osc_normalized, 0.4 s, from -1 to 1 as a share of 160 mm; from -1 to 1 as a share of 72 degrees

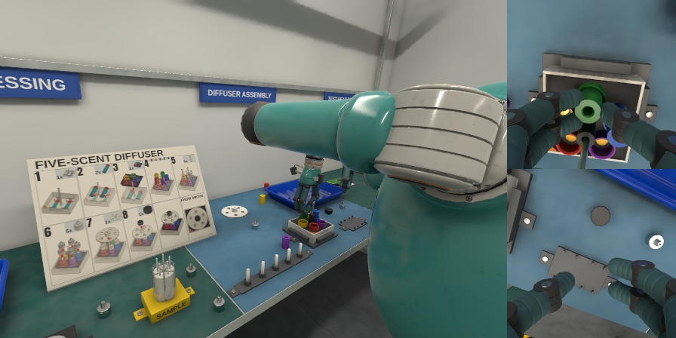R 389 -243 130, 0 0 -100, 45 -89 0, 28, tips 0 -23 145, 12 22 146, -12 22 147. L 412 -59 76, 1 6 -100, 5 -100 -6, 13, tips 0 15 145, 12 -16 147, -12 -15 146. Base. Camera -69 571 436, 74 -61 -28, -62 -78 5

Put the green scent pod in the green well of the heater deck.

[0.000, 0.000, 0.000, 0.000, 0.000, 0.000, 0.55, 0.000, 0.000, 0.000, 0.000, 0.000, 0.000, 0.000, 0.000, 0.000, 0.000, 0.000, -0.004, 0.000, 0.000, 0.000, 0.73, 0.000, 0.092, 0.034, 0.000, -0.088, 0.026, 0.000, -0.069, 0.019, 0.000, 0.000, 0.000]
